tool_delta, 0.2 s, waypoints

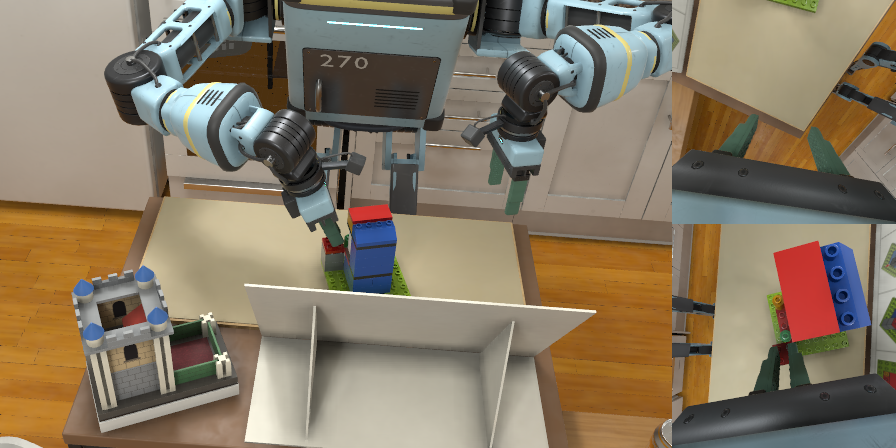R 42 870 983, 39 92 8, 21 0 -98, 13. L 318 817 1042, 1 100 -1, -19 1 98, 70. Base. Camera 956, 3 65 76, 100 -5 0

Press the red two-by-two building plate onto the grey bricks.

R500500500500500500499 L500500500 B500500500
